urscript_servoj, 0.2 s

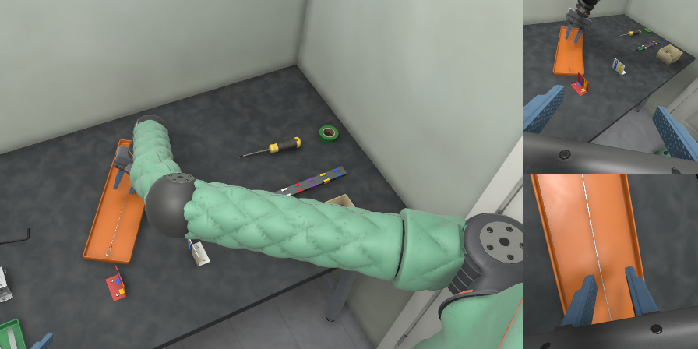R joints 88 -4 124 71 -72 -69 -1, 900 -542 56, 33 32 -89, 91 15 39, 36. L joints 36 20 -29 99 -89 82 -51, 765 -11 284, -12 -89 -44, -99 13 1, 110. Torso joints 809. Camera 418 285 1357, 7 -60 -80, -97 -22 8
servoj([1.5342, -0.0632, 2.1679, 1.2444, -1.2562, -1.2013, -0.0205]) # right
rq_move(172) # right
servoj([0.6258, 0.3554, -0.4988, 1.7313, -1.5512, 1.4267, -0.8981]) # left
rq_move(0) # left
set_torso([0.809])

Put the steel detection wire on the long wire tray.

servoj([1.5891, -0.0787, 2.1429, 1.3053, -1.2831, -1.2438, -0.0249]) # right
rq_move(88) # right
